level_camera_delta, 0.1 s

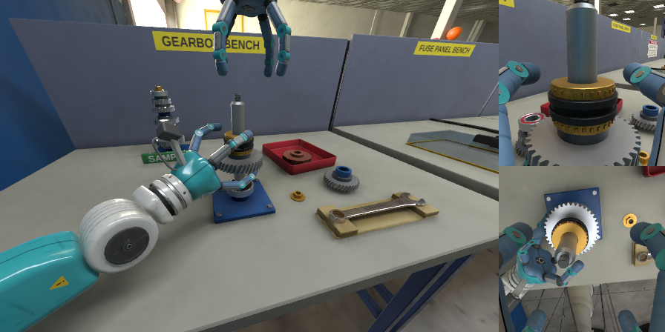R -1 -16 323, -1 100 0, 79 1 -62, 106, tips 0 -60 123, 60 0 124, 0 59 123, -59 0 123. L -30 124 308, 61 -21 77, 47 -68 -56, 97, tips 0 53 123, 53 0 123, 0 -58 123, -57 0 123. Base. Camera 259, 0 46 89, 100 0 0

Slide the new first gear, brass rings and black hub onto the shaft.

R544503509500500500499t500501500i501500500m500500500r499500499 L503510502492500506485t500501500i500500500m500513501r512500501 B500500500
